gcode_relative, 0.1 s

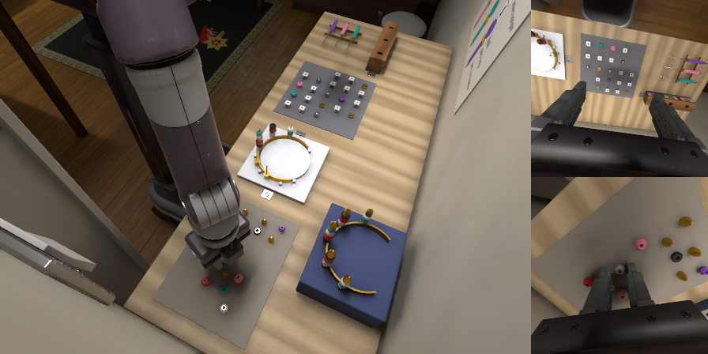R 372 -415 812, -1 0 -100, 38 92 0, 25. L 345 136 1062, 0 0 -100, 0 100 0, 94. Base. Camera 518 -566 1398, -22 49 -84, 90 44 3

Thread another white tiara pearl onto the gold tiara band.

T1 G91 G1 X-0.2 Y-0.2 Z-4.1
